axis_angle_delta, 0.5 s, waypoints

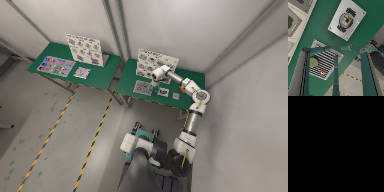R 580 73 810, 0 0 -100, -99 -11 0, 37, tips 0 -25 199, 22 12 199, -21 12 199. Camera 128 15 1764, 33 13 -93, 35 -94 0

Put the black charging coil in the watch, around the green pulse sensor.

position: -2.8 14.8 -0.5; rotation: 0.18 -0.64 -0.75 0.7; gripper: 4.0; thumb: 0.0 -0.1 0.1; index: 0.2 0.1 0.0; middle: -0.2 0.1 0.0
